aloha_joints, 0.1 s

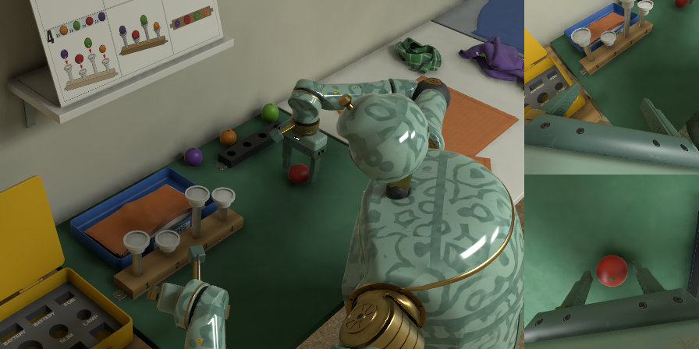R joints 131 101 -120 123 -131 108 -74, 365 -469 35, -1 0 -100, 88 -47 -1, 72. L joints 60 55 -38 136 99 -80 7, 469 122 133, 34 -65 -68, -94 -22 -26, 110. Torso joints 186. Base. Camera 172 1055 1172, 15 -78 -60, -97 -24 7
[1.042, 0.967, -0.671, 2.373, 1.722, -1.394, 0.115, 1.00, 2.289, 1.770, -2.089, 2.142, -2.290, 1.892, -1.296, 0.65, 0.186, 0.000, 0.000, 0.000]

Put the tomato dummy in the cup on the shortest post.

[1.042, 0.967, -0.671, 2.374, 1.722, -1.394, 0.115, 1.00, 2.279, 1.767, -2.108, 2.138, -2.285, 1.855, -1.276, 0.64, 0.186, 0.000, 0.000, 0.000]
